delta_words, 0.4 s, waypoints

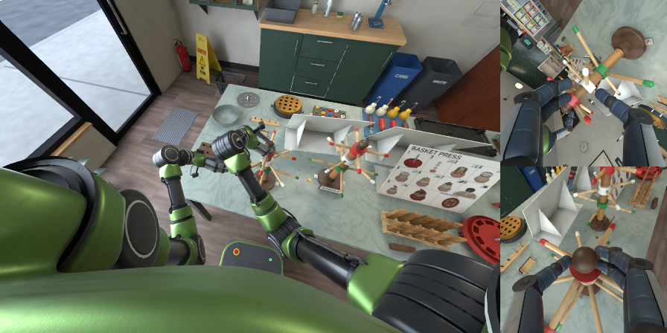R 76 550 424, 73 65 22, 30 -1 -95, 32, tips 0 -25 144, 12 25 146, -12 24 147. L -111 639 374, 93 35 -8, -17 63 75, 34, tips 0 26 145, 12 -25 147, -12 -25 147. Base. Camera 898, 0 87 50, 100 0 0

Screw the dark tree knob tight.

R right 0 ccw 2 open 7t500497500i500503500m500504500 L right 0 tipaway 0 open 1t500500500i500500500m500500500 B500500500
